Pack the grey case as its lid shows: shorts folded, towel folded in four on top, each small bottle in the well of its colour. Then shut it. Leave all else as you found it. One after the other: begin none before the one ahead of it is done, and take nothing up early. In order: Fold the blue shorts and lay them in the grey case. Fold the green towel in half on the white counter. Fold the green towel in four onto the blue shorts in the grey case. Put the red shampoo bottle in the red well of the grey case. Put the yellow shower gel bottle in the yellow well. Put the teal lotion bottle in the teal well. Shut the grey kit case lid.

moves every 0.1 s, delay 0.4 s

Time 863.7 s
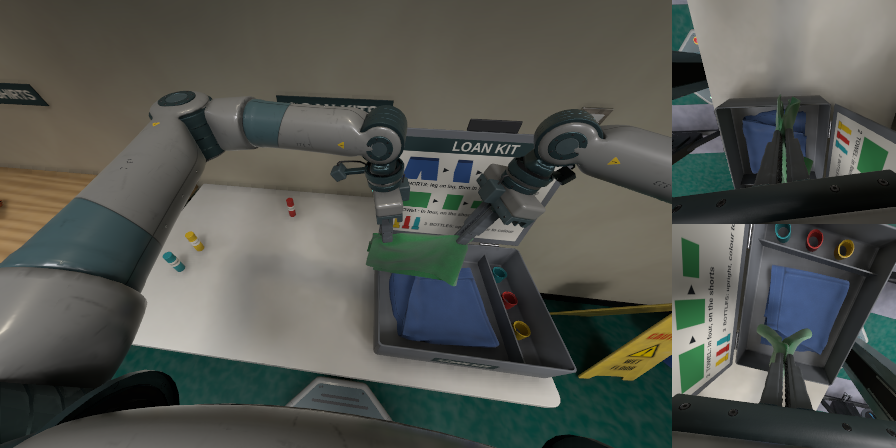C549 R575611332480598500498500400005e652551277 L531611334519598500502500600007e434548349 E507549

hold
hold
hold
hold
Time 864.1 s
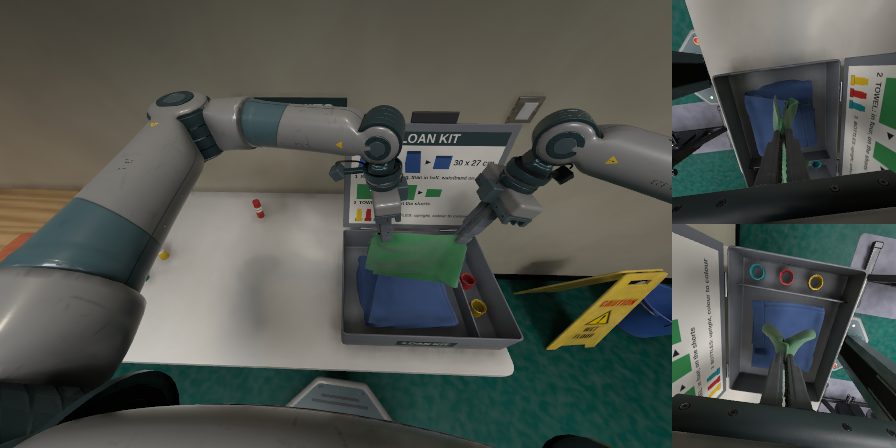C549 R574611333480598501498500400005e651551279 L530611335519598500502500600007e432548349 E507549

hold
hold
hold
hold
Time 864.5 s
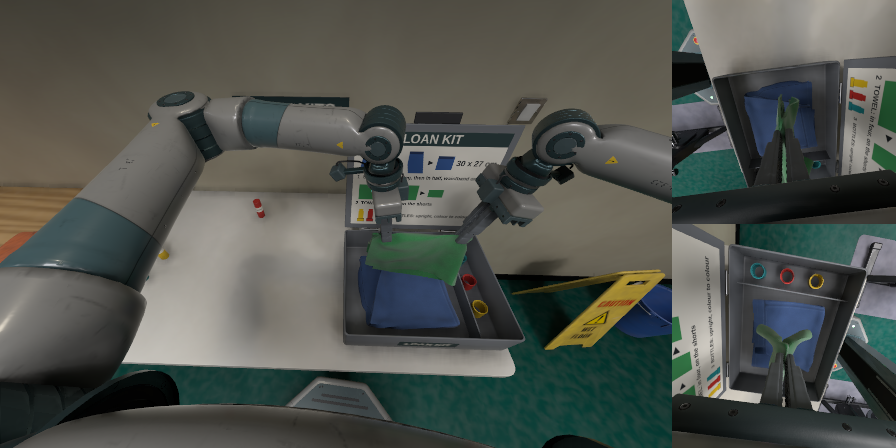C549 R576611332481598500498500400005e654551277 L532611334519598499502500600007e436548348 E507549

hold
hold
hold
hold
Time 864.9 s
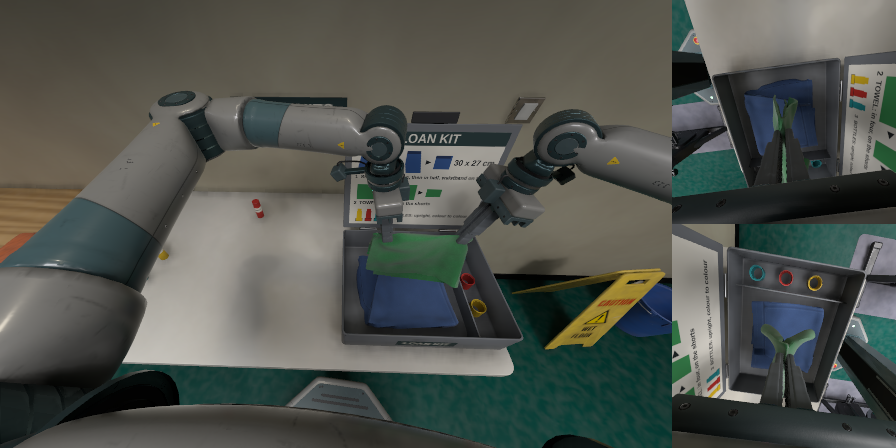C549 R575611333480598500498500400005e653551278 L531611335519598500502500600007e435548349 E507549

hold
hold
hold
hold
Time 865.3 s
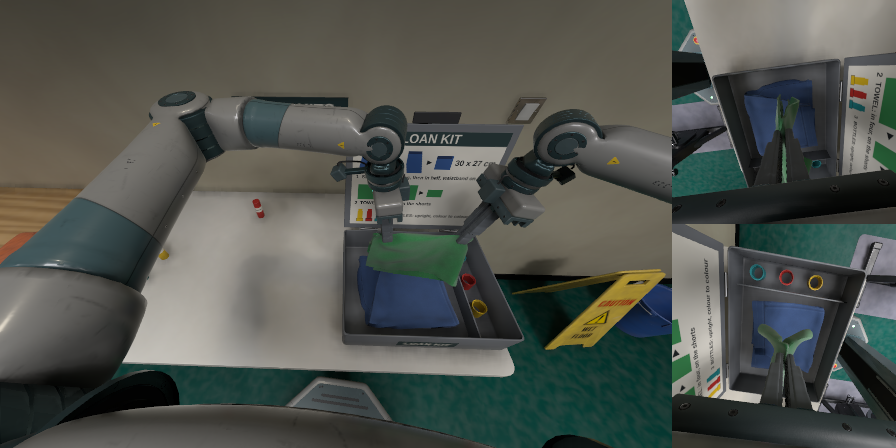C549 R576611332480598500498500400005e653551277 L531611334519598500502500600007e435548349 E507549

R499503505504500500500 L500503504504500500500
R500506510507501500500 L501506510507500500500
R500509515510501500500 L501509514510501499500
R500509516511501500500 L501509515510501499500
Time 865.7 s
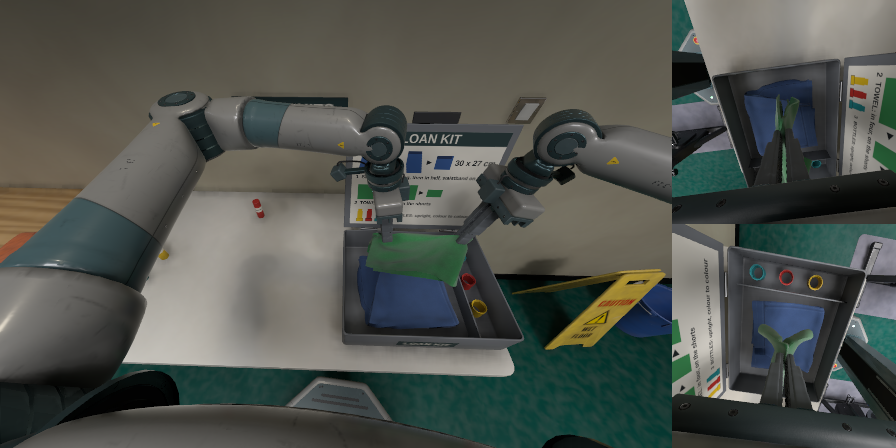C549 R576611332480598500498500400005e653551277 L531611334519598500502500600007e435548349 E507549

R500509517511500500500 L501509515511501499500
R500509516511500500500 L501509515511500499500
R501509516511501499500 L501509515511500500500
R501510515511501499500 L501510514511500500500
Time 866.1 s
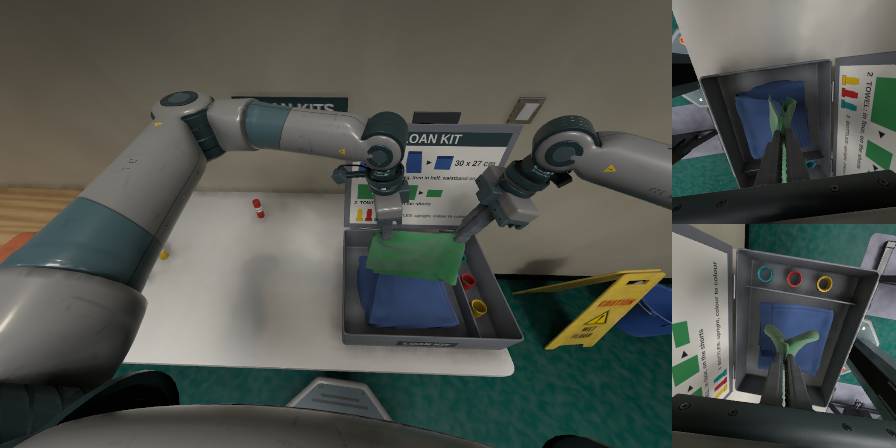C549 R576614337480598509497509400005e654553276 L532614339520598509502491600007e435548349 E507549

R500516511512501500500 L501515510511500500500
R499523507512500500500 L500523506511500499500
R499529503512500500500 L499528503512500499500
R498530502512500500500 L499530502512500499500
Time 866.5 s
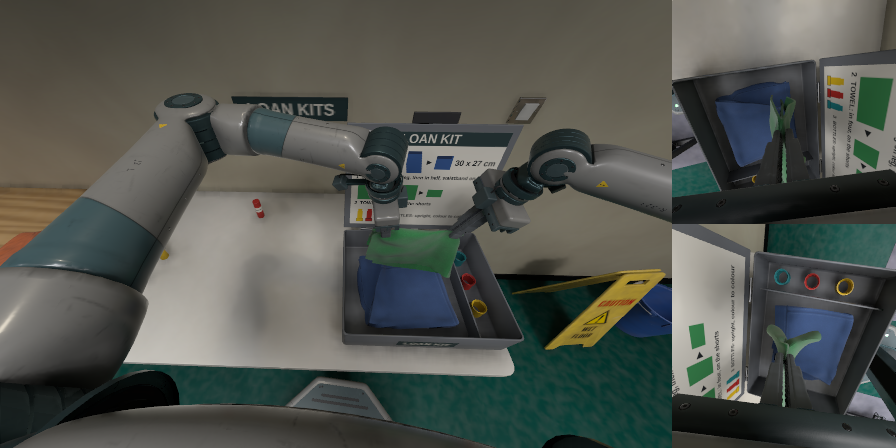C549 R576617342481596520497520402005e655555275 L533617344520596519503480598007e436549349 E507549

R499530501512500500500 L499530501512500500500
R499528501511500500500 L499528501511500500500
R499519500508500500500 L499520500
Re501502497
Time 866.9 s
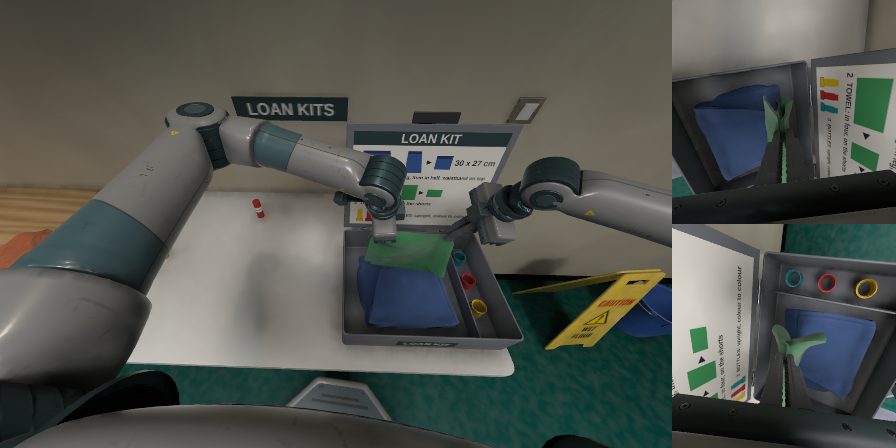C549 R577626345481592534497534406005e656562270 L533626346521592533502466594007e439554349 E507549

hold
hold
hold
hold
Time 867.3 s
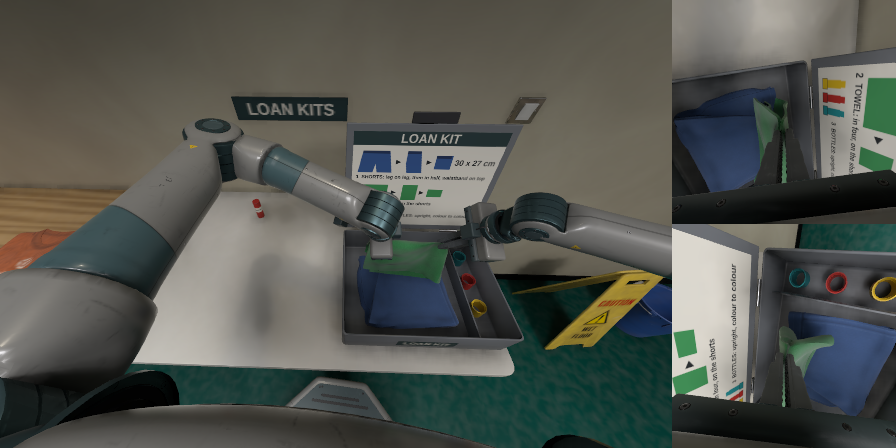C549 R576634346481588543497543410005e657566267 L533634347521588542502457590007e441560349 E507549

hold
hold
hold
hold
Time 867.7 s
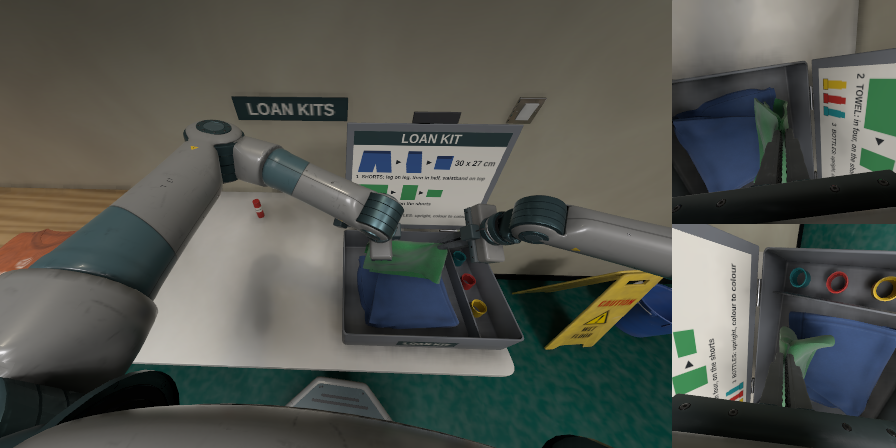C549 R576634346481588543497543410005e657565267 L533634347521588542502457590007e441560349 E507549

R499499499501499499500
hold
hold
hold
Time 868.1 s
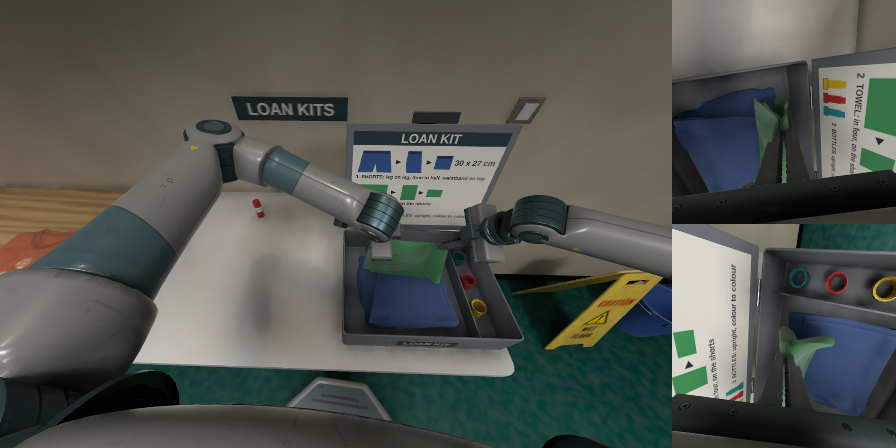C549 R576634346481588543497543410005e657565267 L533634347521588542502457590007e441560349 E507549

hold
hold
hold
R500500508500500500500 L500500508e499498500
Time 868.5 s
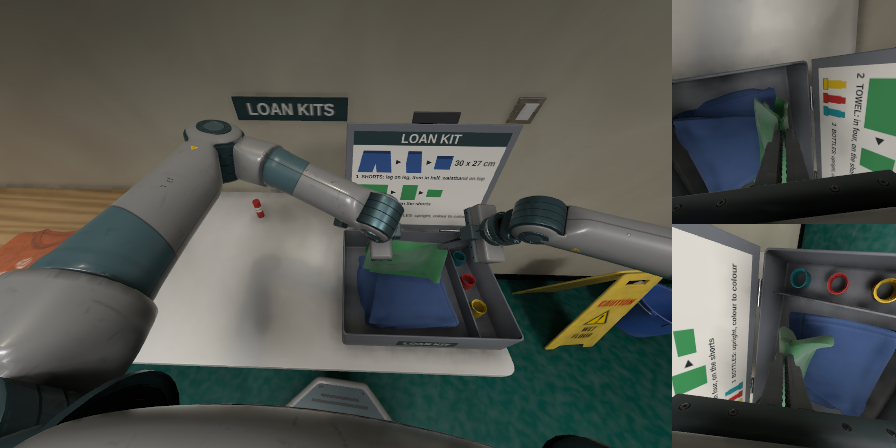C549 R577634346481588543498544410005e657565267 L533634347521588542502457590007e441560349 E507549

R501502518499500500500 L501502517e497499500
R502503526 L502503525499500500500e495499500
R502504527499500500500 L502504527e495500500
R502503527499500500500 L502504527498500499500e494500500
R502503525 L502504525
R501506517 L502507517
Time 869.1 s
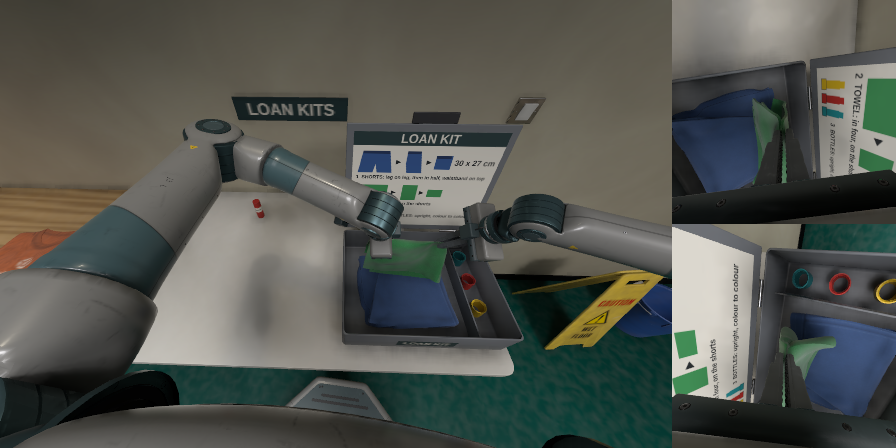C549 R577635349481589542498543410005e656566270 L534635351521589542502457590007e440560349 E507549

R500510507 L500511507
R499514500 L499514500
R499515497 L499515496
R499513493 L499512493
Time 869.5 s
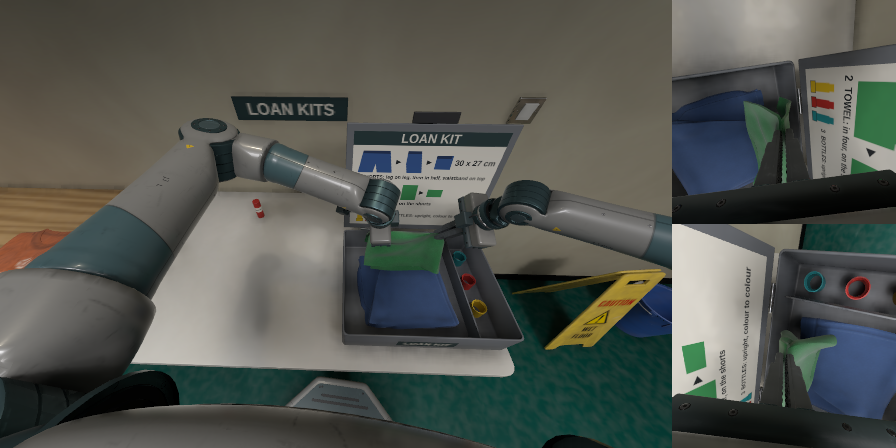C549 R578637358481589541498541409005e654566275 L535637360521589540502459591007e439560349 E507549

R499509489500500500500 L499510489
R499506486 L499507486
R498506484 L498506484
R498505481 L498504482
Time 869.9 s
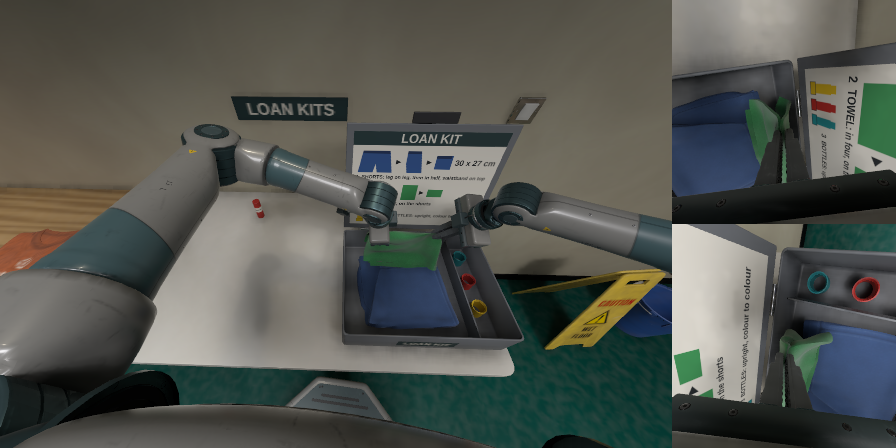C549 R578642359481589541498541409005e653569275 L535642360521589540502459591007e439563348 E507549

R498503479 L498502480
R499501478 L499501478
R499500477 L499501477
R499500477 L499501477
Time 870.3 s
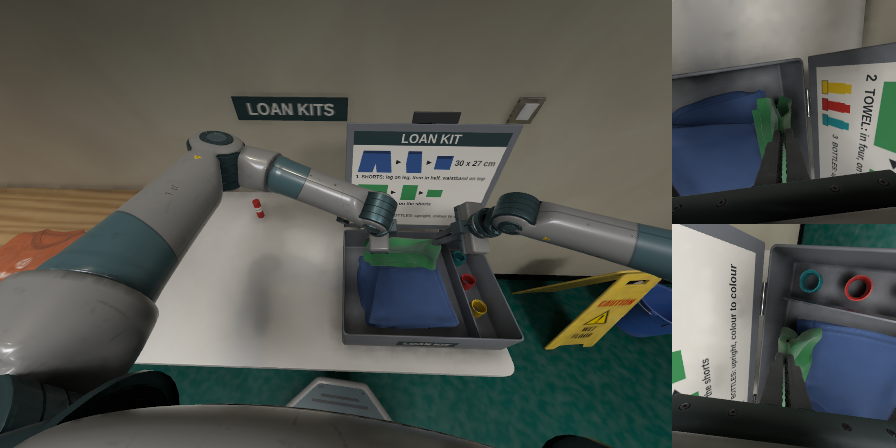C549 R578645355481589541498541409005e654570272 L535645356521589540502459591007e440566348 E507549

R499501478 L499501477
R498501478 L498501477e507501500
R498502478 L498502478e509503499
R498503478 L498504479
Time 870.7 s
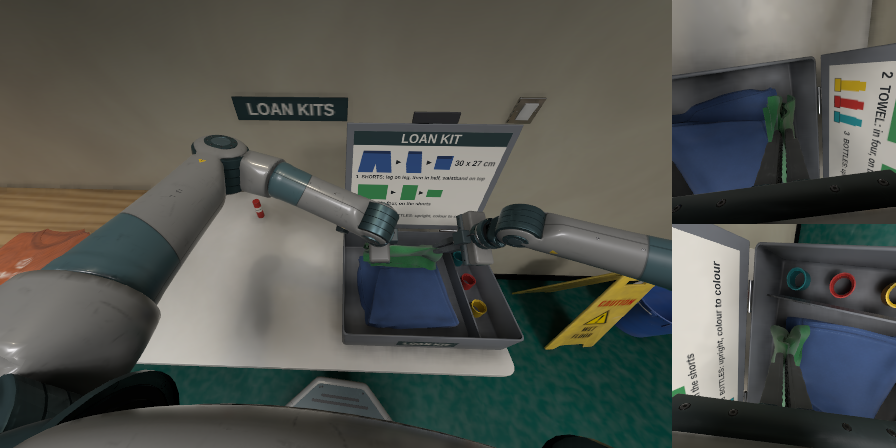C549 R578645348481589541498541409005e656570267 L535645349521589540502459591007e442568348 E507549

R498506479 L499506480
R498508481 L499508480
R499509482 L498509482
R499506487 L498506487
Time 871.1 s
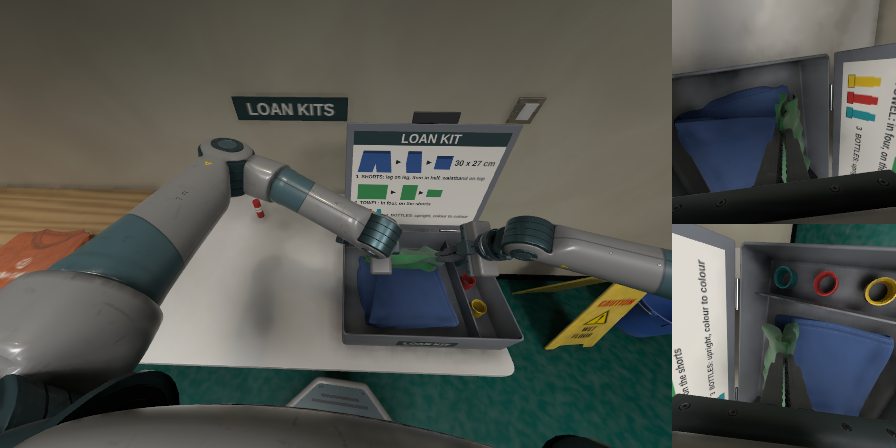C549 R578646340481589541498541409005e658571263 L535646342521589540502459591007e444569348 E507549

hold
L499500498
L499500499
hold
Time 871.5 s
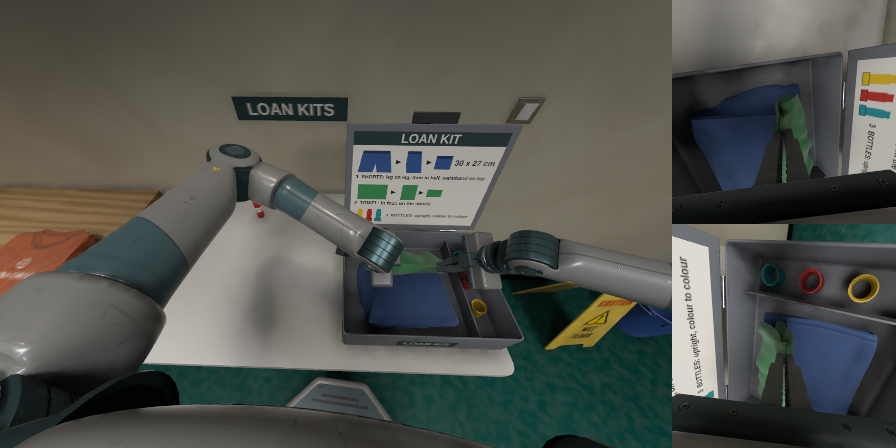C549 R578649334481589541498541409005e659572259 L534649335521589540502459591007e447573347 E507549

hold
hold
hold
hold
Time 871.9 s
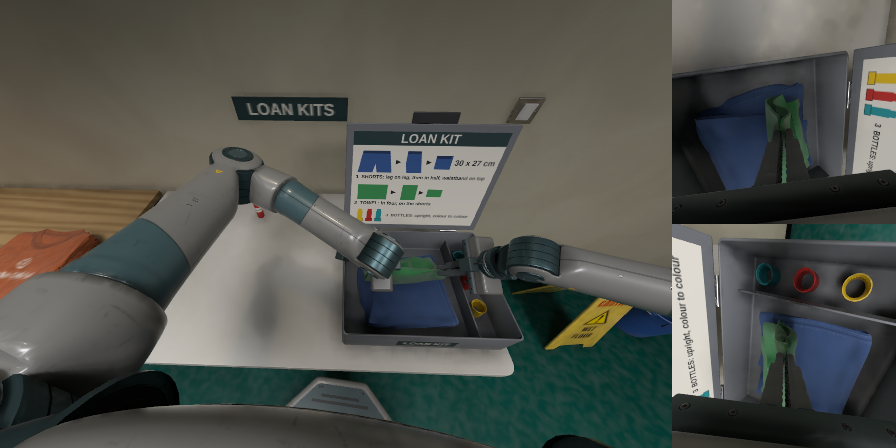C549 R578650333481589541498541409005e659572259 L534650335521589540502459591007e447573347 E507549

R499504495 L499504494
R498508490 L499509489
R498513485 L499513485
R499513484 L499513485
R499514484 L499513485
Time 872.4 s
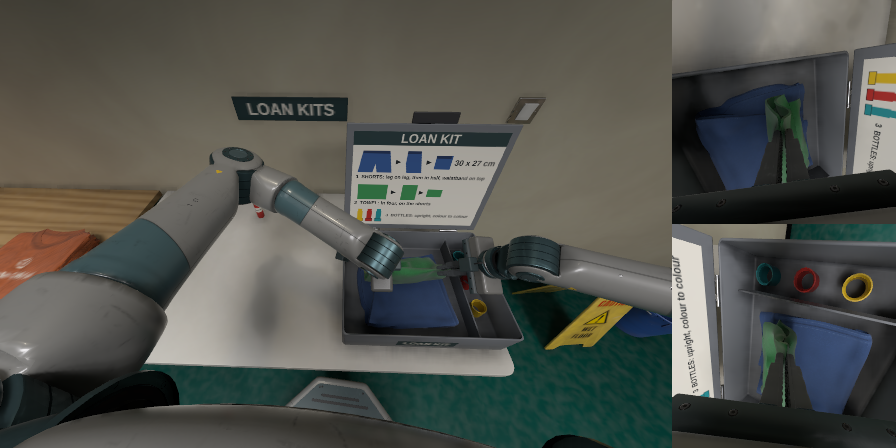C549 R578650333481589541498541409005e659572259 L534650334521589540502459591007e447573347 E507549

R499513485e500502496 L498514485
R498514486e500503497 L498514486
R498513487499500500500e499504498 L498514487499500500500
R498514487 L499514487
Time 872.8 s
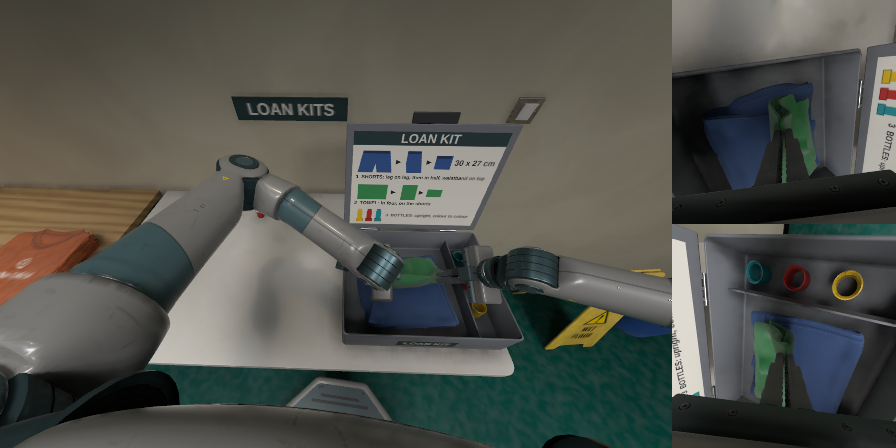C549 R578655328481589541498541409005e659574256 L534655330521589540502459591007e449578346 E507549

R499514488 L499514487
R499514488499500500500 L499514488499500500500
R499514489 L499514489
R499514489498500500500 L499514490498500500500
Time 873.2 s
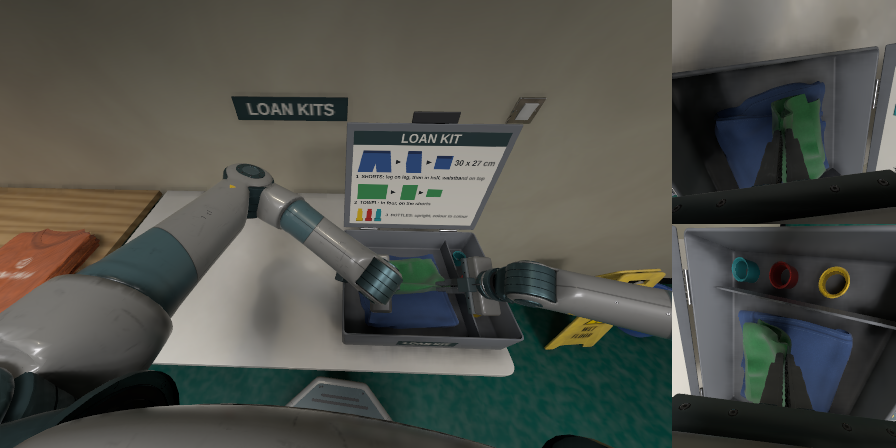C549 R577660324481590540498540409005e660576255 L534660325521590539502460591007e450583344 E507549

R499514491497500500500 L498514491497500500500e500507498
R499513491497500500500 L498514492496500500500
R498512492497500500500 L498513492
R498508494 L499509494498500500500
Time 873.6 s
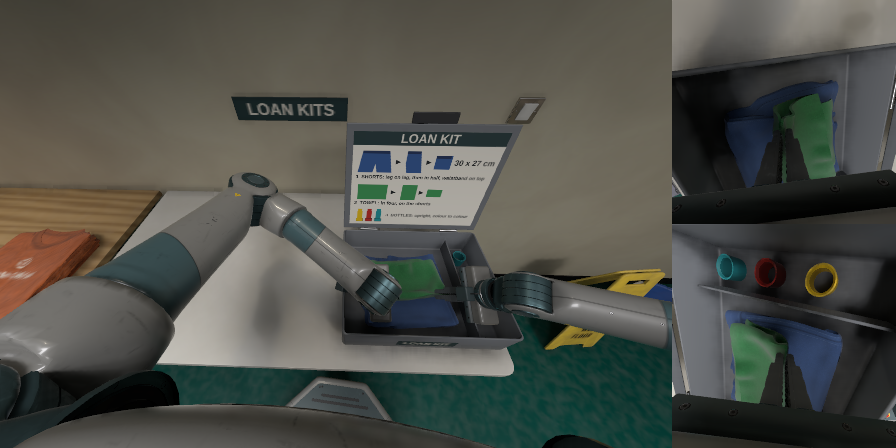C549 R577665320481590539498539408005e659578253 L534665321521590538502461592007e452587343 E507549

hold
hold
R500500499499500500500 L499499499
hold
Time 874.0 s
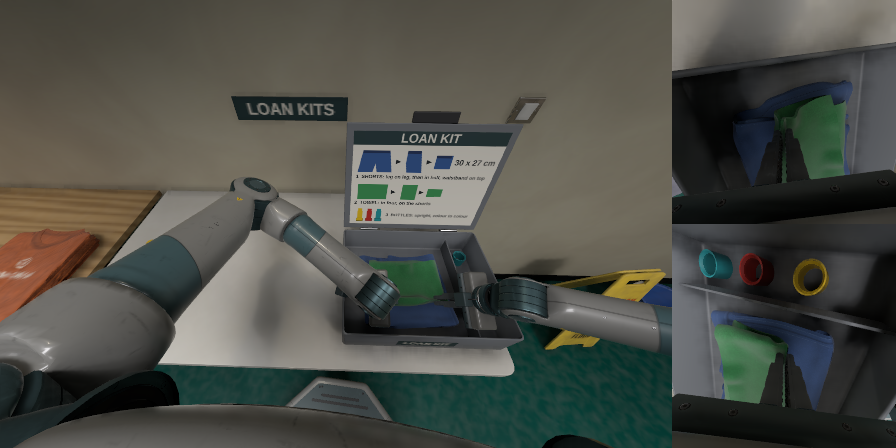C549 R577669318481591536498536407005e659579254 L534670319521591535502464593007e451589342 E507549

hold
R499499499
hold
hold
